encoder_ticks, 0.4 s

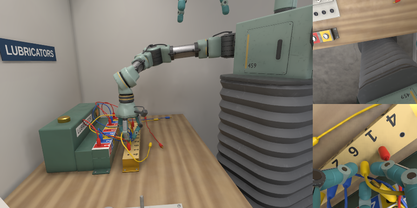R joints 86 38 -107 86 112 -83 73, 545 -245 82, 0 0 -100, 100 0 0, 23, tips 0 -20 147, 17 7 146, -17 10 147. L joints 129 9 -84 85 -98 129 -53, 384 -22 518, 0 0 -100, 0 -100 0, 142, tips 0 82 147, 71 -41 147, -71 -41 147. Torso joints 479. Base. Camera 713 441 384, -39 -89 -23, -91 40 -3
3026,2485,835,3029,3319,1100,2875,23,0,-20,147,17,7,146,-17,10,147,3518,2146,1087,3019,937,3513,1445,142,0,82,147,71,-41,147,-71,-41,147,479,0,0,2048

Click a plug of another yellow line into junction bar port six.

3028,2482,833,3025,3323,1094,2878,18,0,-16,147,12,9,147,-13,8,147,3518,2146,1088,3020,937,3513,1445,142,0,82,147,71,-41,147,-71,-41,147,479,0,0,2048
